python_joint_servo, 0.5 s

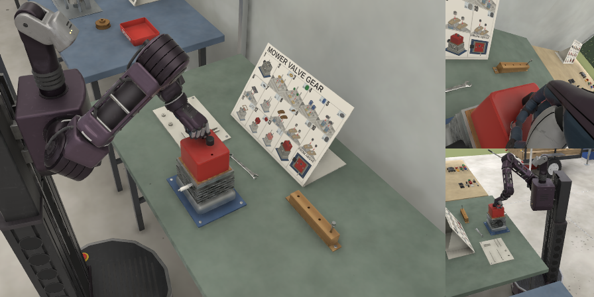R joints 134 1 -126 124 96 -73 152, 393 -12 208, 0 0 -100, 72 -69 0, 2, tips 15 29 90, 15 48 92, 5 38 53, -9 36 47, -18 35 43. Torso joints 653. Base. Camera 209 -927 1080, 20 68 -70, 96 -27 1
arm.servo_j([2.346, 0.014, -2.207, 2.165, 1.673, -1.280, 2.652])
arm.gripper.move(0.002)
arm.move_thumb(0.015, 0.029, 0.090)
arm.move_index(0.015, 0.048, 0.092)
arm.move_middle(0.005, 0.038, 0.053)
arm.move_ring(-0.009, 0.036, 0.047)
arm.move_little(-0.018, 0.035, 0.043)
torso.move(0.653)
base.move(0.000, 0.000, 0.000)

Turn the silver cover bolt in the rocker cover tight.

arm.servo_j([2.324, -0.166, -2.362, 1.756, 2.348, -1.420, 2.997])
arm.gripper.move(0.000)
arm.move_thumb(0.016, 0.033, 0.089)
arm.move_index(0.017, 0.041, 0.089)
arm.move_middle(0.005, 0.037, 0.053)
arm.move_little(-0.017, 0.034, 0.043)
